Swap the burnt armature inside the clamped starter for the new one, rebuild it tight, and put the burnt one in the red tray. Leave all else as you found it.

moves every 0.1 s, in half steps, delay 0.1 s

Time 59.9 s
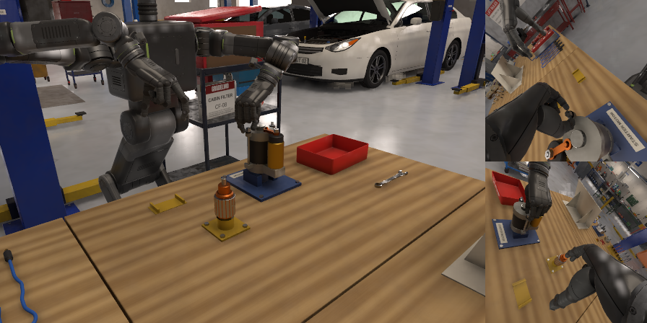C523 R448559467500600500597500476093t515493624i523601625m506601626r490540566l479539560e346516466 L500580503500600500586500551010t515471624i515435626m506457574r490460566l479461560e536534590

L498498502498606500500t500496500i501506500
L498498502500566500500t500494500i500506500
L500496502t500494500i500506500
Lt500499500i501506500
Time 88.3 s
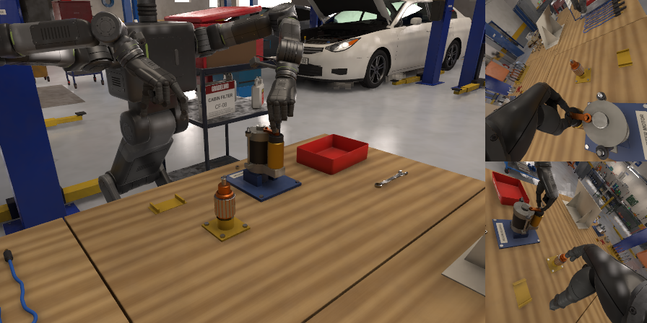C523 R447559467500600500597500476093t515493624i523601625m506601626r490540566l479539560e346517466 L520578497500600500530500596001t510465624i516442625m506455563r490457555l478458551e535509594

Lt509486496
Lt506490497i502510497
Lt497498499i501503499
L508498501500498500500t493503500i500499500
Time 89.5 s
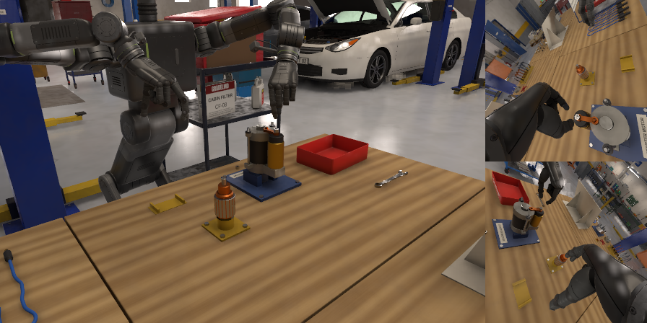C523 R447559467500600500597500476093t515493624i523601625m506601626r490540566l479539560e346517466 L520566497500600500528500596010t513471624i515435625m507456567r490459560l478460554e534503595

Lt502500501m500501504r500501505l501501504
L500498502
Lr500500501
Lt500504501i499494501m500499501
Lt500517502i499481502m500499501
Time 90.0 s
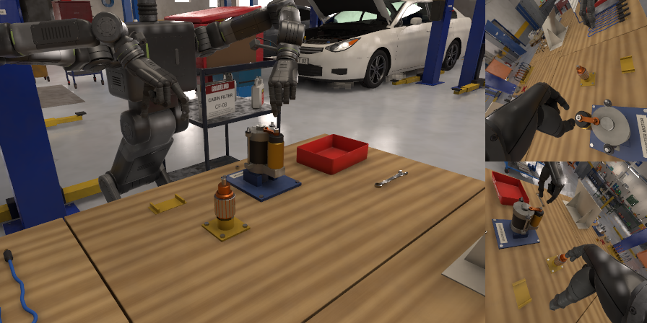C523 R448559467500600500597500476093t515493624i523601625m506601626r490540566l479539560e346517466 L520566497500600500529500596010t515471625i515435626m507458572r490460565l479461559e534503595

Lt500530501i500471501m500499502r500500501l500500501
Lt500534498i500470498
Lt500525496i501478496
hold
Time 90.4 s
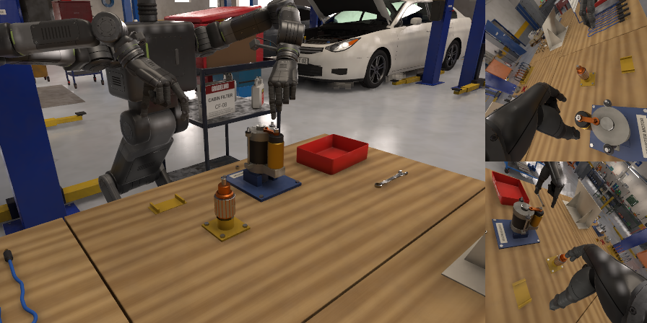C523 R448559467500600500597500476093t515493624i523601625m506601626r490540566l479539560e346517466 L520566497500600500529500596053t515499626i515406627m507456574r490459565l478461559e534503595

hold
hold
Lt500494501i500503501
Lt500488501i500508501
L500496502t500486500i500511501
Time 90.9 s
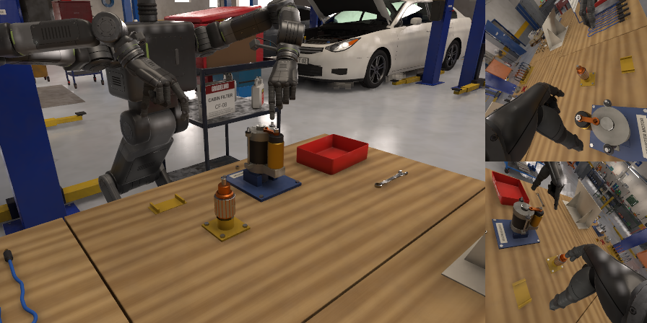C523 R448559467500600500597500476093t515493624i523601625m506601626r490540566l479539560e346517466 L520566497500600500529500596067t515508624i515396624m507456574r490459566l478461559e534503595

Lt500488495i500512499
Lt500489490i500513491
Lt501488484i500514484
Lt501490487i501511485
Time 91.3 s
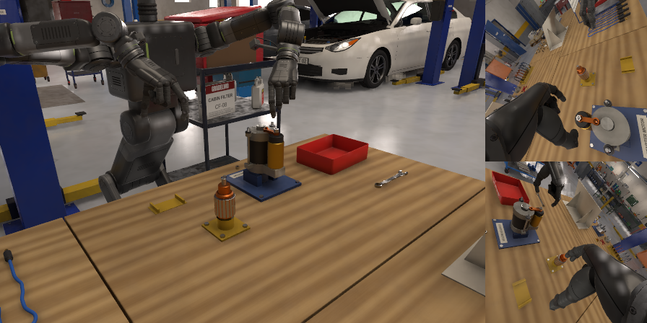C523 R448559467500600500597500476093t515493624i523601625m506601626r490540566l479539560e346517466 L520566496500600500529500596040t515491617i515415620m507456574r490459566l478461559e534503595

Lt501489492i501510491
Lt501490497i501510497
Lt501495499i501506499
Li501505500
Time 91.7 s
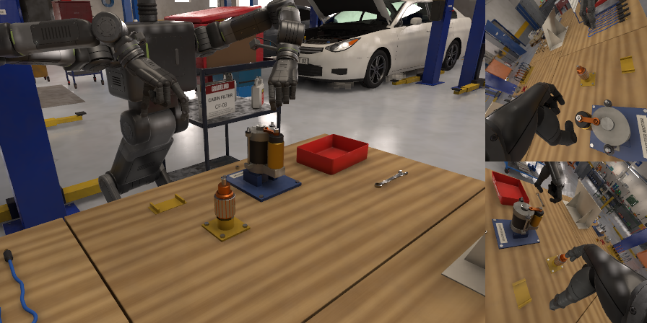C523 R448559467500600500597500476093t515493624i523601625m506601626r490540566l479539560e346517466 L520566496500600500529500596020t517478607i517429608m507456574r490459566l478461559e534503595

hold
Li500503500
Lt500497500
Lt500496500
Lt499499500i500502500
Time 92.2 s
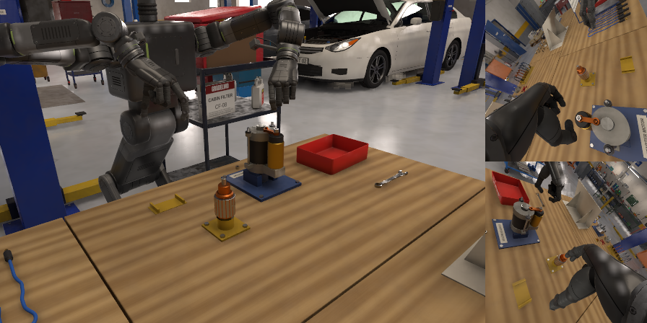C523 R448559467500600500597500476093t515493624i523601625m506601626r490540566l479539560e346517466 L520566496500600500529500596017t517477607i517433608m507456574r490459566l478461559e534503595

Lt500497499i501504499m500500498r500500499l501500499
Lt500500499i500501500m499500500r500500501l501500500
Lt501499500i500498500
Lm500500501r500500501
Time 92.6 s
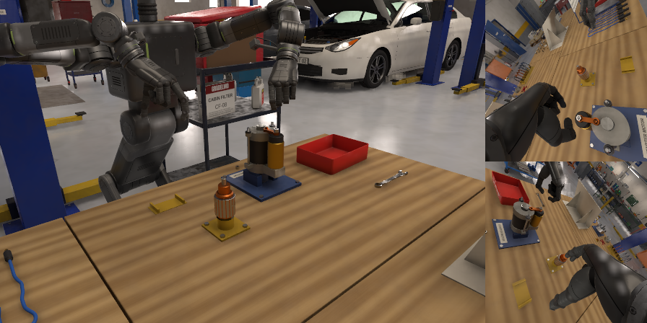C523 R448559467500600500597500476093t515493624i523601625m506601626r490540566l479539560e346517466 L520566496500600500529500596013t517474606i518436607m507456573r490459565l479461559e534503595

hold
B501500500
B508499500
B521497500
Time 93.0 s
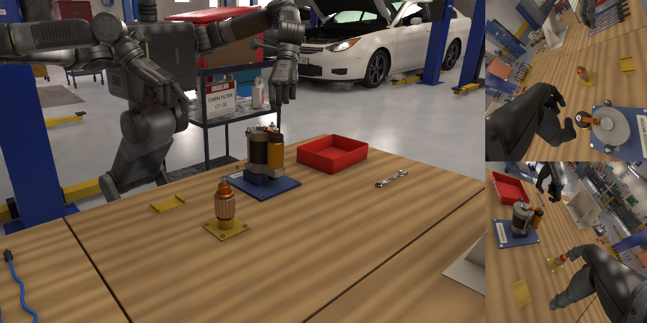C523 R448559467500600500597500476093t515493624i523601625m506601626r490540566l479539560e346517465 L520566496500600500529500596013t518473606i518433607m506456574r490460566l479461559e534503595

L504500499500498500500 B535495501
B544494501
B548494501
B546494500
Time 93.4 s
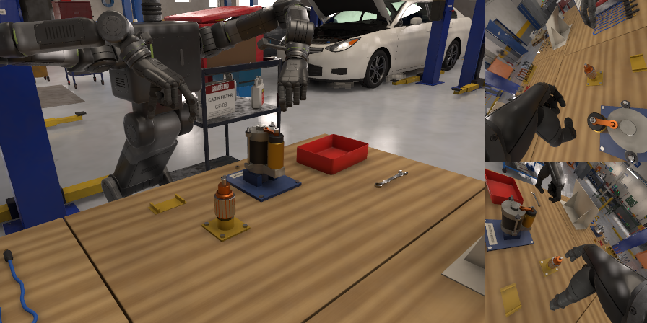C523 R455558457500600500597500476093t515493624i523601625m506601626r490540566l479539560e354516455 L528565487500600500527500596014t518473606i518433607m506456574r490460566l479461559e542503585

B537495500
B523496500
hold
hold
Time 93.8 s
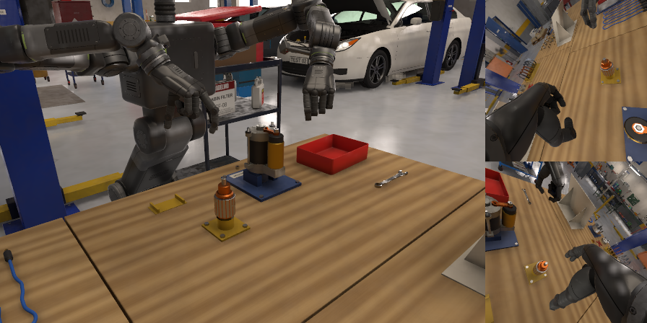C523 R467559443500600501597501476093t515493624i523601625m506601626r490540566l479539560e364517442 L540566472499600500527500596014t518473606i518433607m506456574r490460566l479461559e552502573

hold
hold
hold
hold
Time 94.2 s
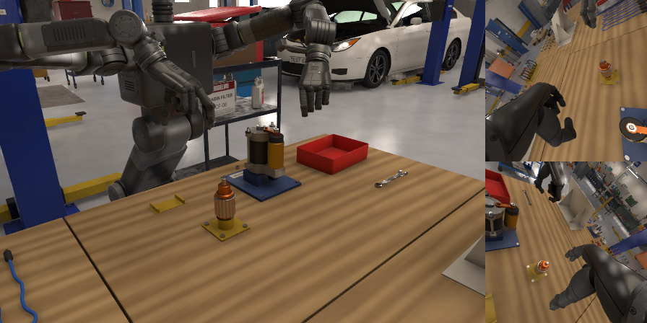C523 R465558445500600500597500476093t515493624i523601625m506601626r490540566l479539560e364517442 L538565475500600499527501596014t518473606i518433607m506456574r490460566l479461559e552502573

hold
hold
hold
L518498515500494500500
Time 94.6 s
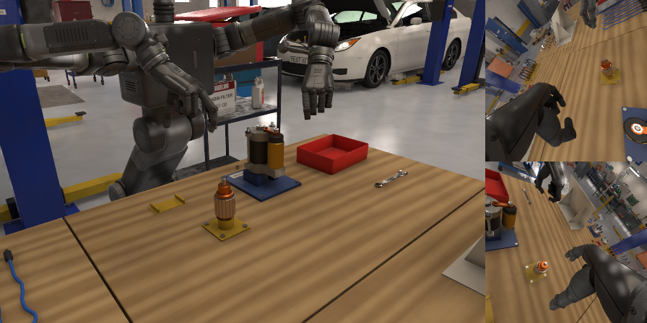C523 R466559443500600501597500476093t515493624i523601625m506601626r490540566l479539560e364517442 L539566473500600500527500596014t518473606i518433607m506456574r490460566l479461559e552502572

R502498502 L543502523500486500500
L569506535500476500500
L586506546500470500500e509496546
L601506554500464500500e506492550
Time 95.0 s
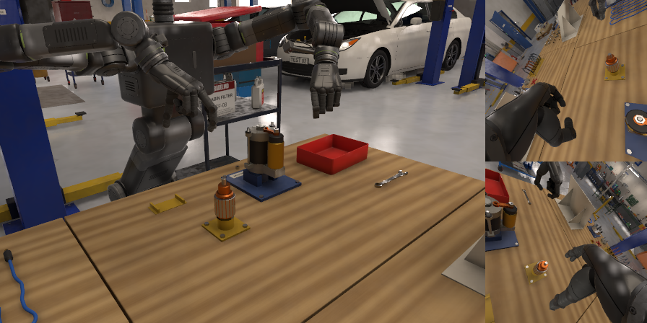C523 R466559444500600500597500476093t515493624i523601625m506601626r490540566l479539560e364517442 L547566477500600500518500598014t518473606i518433607m506456574r490460566l479461559e553503577

L608506560498462500500e506496550
L614508563500460500500
L616508561500460500500e509518544
L616506561500458498500e510524540
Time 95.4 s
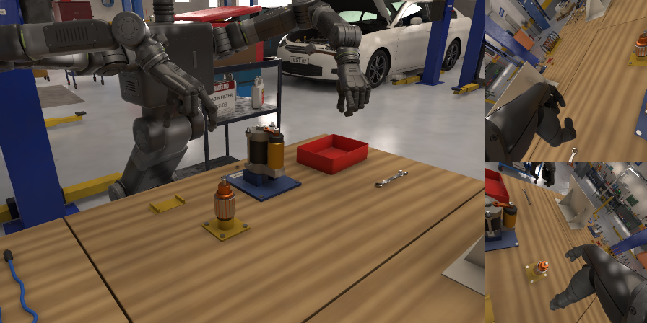C523 R466559444500600500597500476093t515493624i523601625m506601626r490540566l479539560e364517442 L569568489499600500491500600014t518473606i518433607m506456574r490460566l479461559e555502587

L616508563500458498500e507518532
L614508561500460498500e506522525
L612510558500462500500
L607522555500462500500
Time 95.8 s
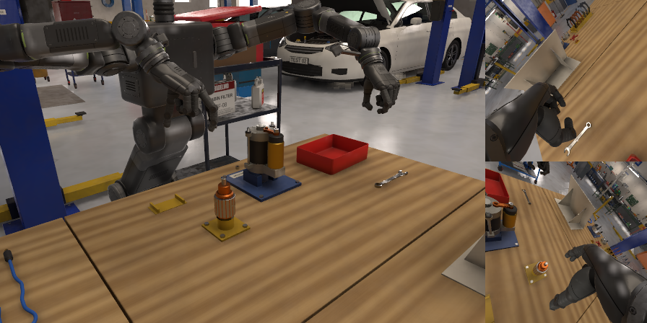C523 R466559444500600500597500476093t515493624i523601625m506601626r490540566l479539560e364516442 L594570501500600500462500592014t518473606i518433607m506456574r490460566l479461559e557507595

L597534552500464498500
L569552537500474498500
L541562523500486498500
L517564511500494498500e504526488
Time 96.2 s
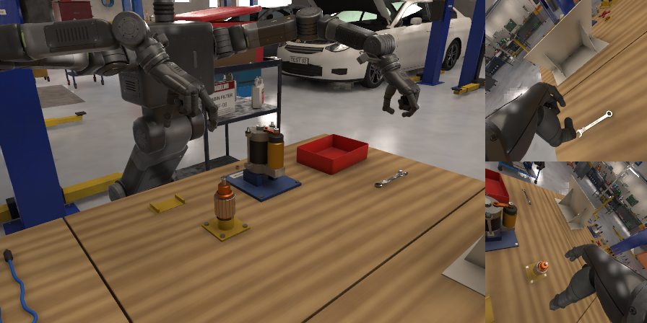C523 R466559444500600500597500476093t515493624i523601625m506601626r490540566l479539560e364516442 L614578511500600500441500580014t518473606i518433607m506456574r490460566l479461559e558514595

L506560503e502522488
L498570500e502530486
L498582500e503538480
L498584502e503544482
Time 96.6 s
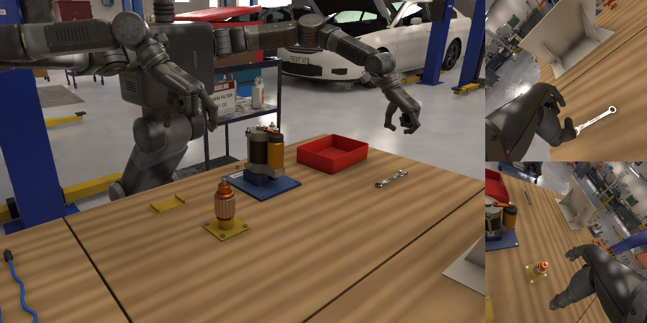C523 R466559444500600500597500476093t515493624i523601625m506601626r490540566l479539560e364517442 L617592512500600500438500579014t518473606i518433607m506456574r490460566l479461559e559520592

L500574502e500542486
L498568502e501542484
L498564502e499540482
L498564502
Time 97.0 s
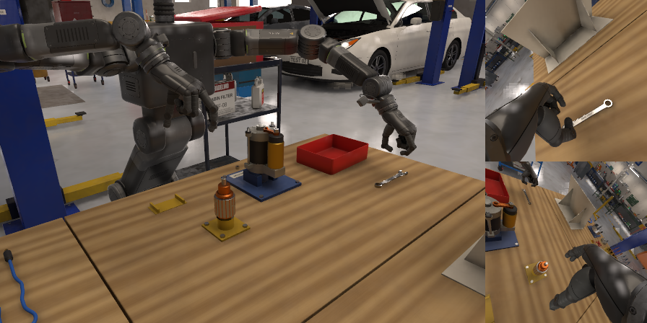C523 R466559444500600500597500476093t515493624i523601625m506601626r490540566l479539560e364517442 L617609512500600500438500579014t518473606i518433607m506456574r490460566l479461559e559529588

L498560500
L500538502
hold
hold
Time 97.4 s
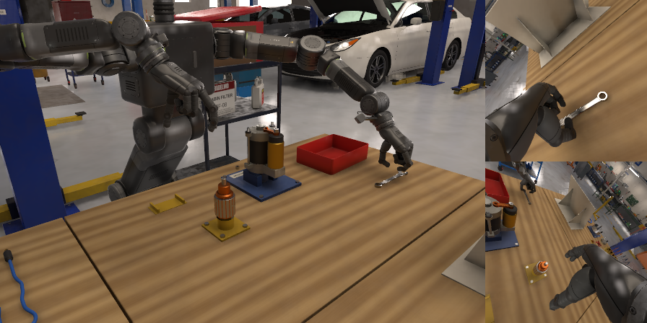C523 R466559444500600500597500476093t515493624i523601625m506601626r490540566l479539560e364516442 L617621512500600500439500579014t518473606i518433607m506456574r490460566l479461559e558537585

hold
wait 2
L498498500
L498498498
R498498502
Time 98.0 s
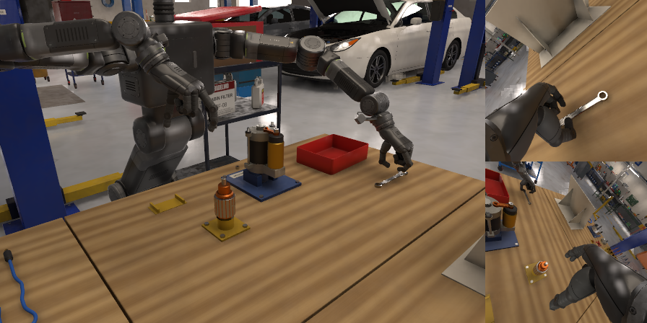C523 R466559444500600500597500476093t515493624i523601625m506601626r490540566l479539560e364516442 L617621512500600500438500579014t518473606i518433607m506456574r490460566l479461559e558537585

hold
hold
hold
L500516502500496500500
L501534504500494502500
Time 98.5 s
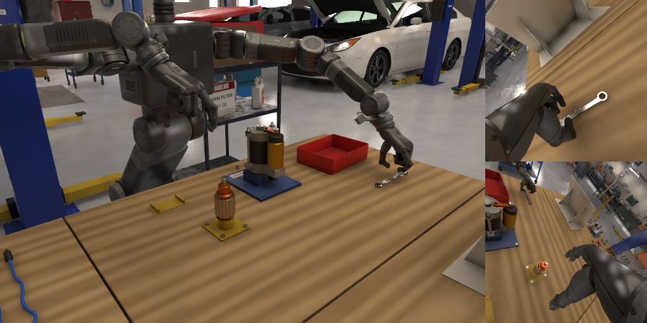C523 R466559444500600500597500476093t515493624i523601625m506601626r490540566l479539560e364516442 L617621512500600500438500579014t518473606i518433607m506456574r490460566l479461559e558537585

L499542504
L500534502
L498520500
Lt500497500i500502500
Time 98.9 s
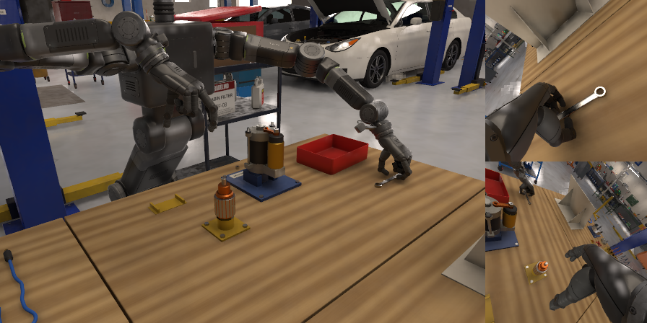C523 R466559444500600500597500476093t515493624i523601625m506601626r490540566l479539560e364516442 L617629512499600500436500577014t518473606i518433607m506456574r490460566l479461559e557543582

Lt499495500i500505500
hold
Lt500497500i501505500
L500498502i500505500
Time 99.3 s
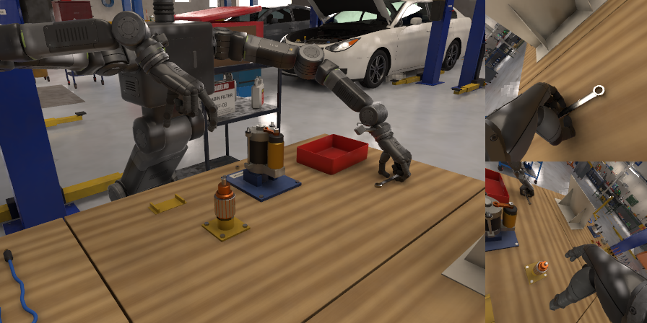C523 R466559444500600500597500476093t515493624i523601625m506601626r490540566l479539560e364516442 L617630512499600500436500577008t517469606i518437608m506456574r490460566l479461559e557544582

Lt500499500i500505500
Lt500498500i500505500
Lt500497500i501505500
Lt500500499i500501499
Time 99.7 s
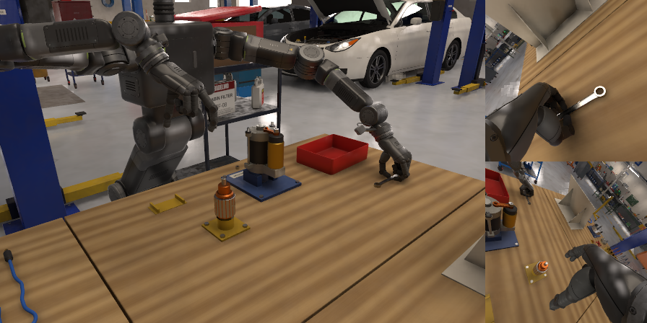C523 R466559444500600500597500476093t515493624i523601625m506601626r490540566l479539560e364516442 L617630512500600500436500577003t517467607i518442608m506456574r490460566l479461559e557544582

Lt501498498i501502498m500500499r500500498l500500499
Lt501497498i501503498m500500497r500500497l500500497
Lt501496499
Lt500497499i500504499m500500497r500500497l501500497
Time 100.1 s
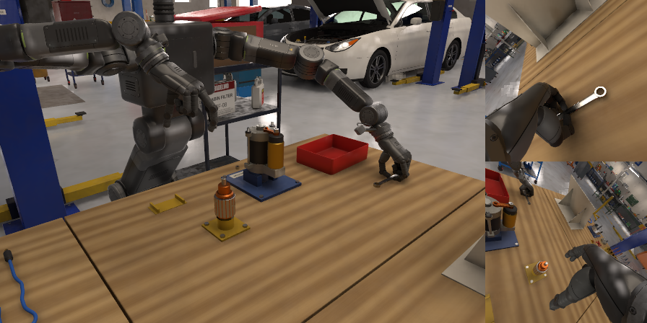C523 R466559444500600500597500476093t515493624i523601625m506601626r490540566l479539560e364516442 L617630512499600500436500577002t518467606i519443607m506456573r490460565l479461558e557544582

Lm500500497r500500497
Lm500500497l501499498
R496498501 L500498502i501504498m500500497r500500497l500499498
R483498493500506500500 L500492502
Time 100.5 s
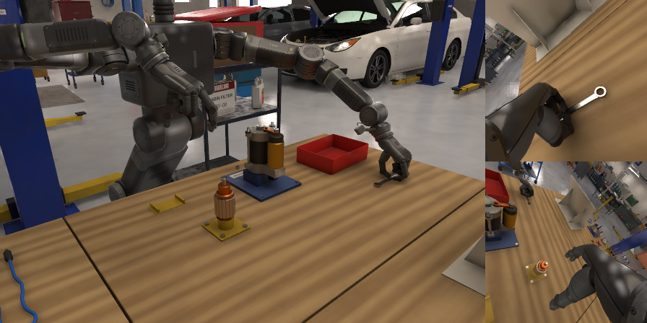C523 R466559444500600500597500476093t515493624i523601625m506601626r490540566l479539560e364516442 L617630512499600500436500577002t518466606i518443608m507456569r490460561l479461555e557544582

R466500483500514500500 L500484502m500500497r500499498l500499498
R448500470500524500500 L498478502
R433500461500530500500 L498476502
R418500453500536500500 L498468500m500499499r500499498l500499499
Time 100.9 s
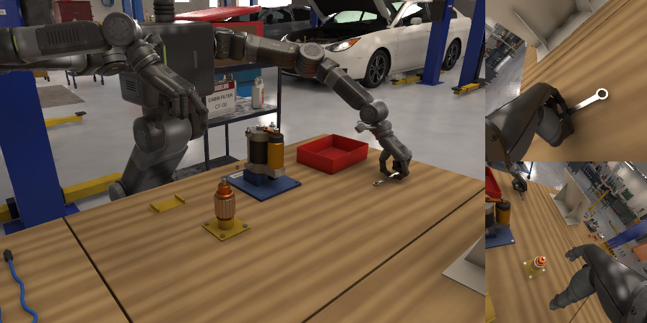C523 R460559440500600501594500467093t515493624i523601625m506601626r490540566l479539560e358519445 L617628512499600500436500577001t518466607i519443608m507456565r490459559l479459553e557542583

R409502445498538500500 L498458500e505462505
R406504443498540500500 L500442500e507452509
R409502445500540502500 L500432502
R420500453500536502500 L500428502
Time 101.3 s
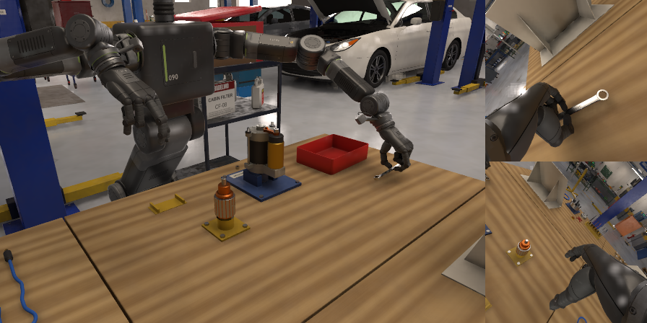C523 R442560429501600500582499443093t515493624i523601625m506601626r490540566l479539560e345528454 L617620512500600500436500577002t518466607i519444607m507455564r490458557l478459552e558535584

R435500461500530502500 L500428502e502464525
R450502470500522502500 L498428502e502468525
R465500478498516500500 L492430501
R481498489498508500500 L479430503
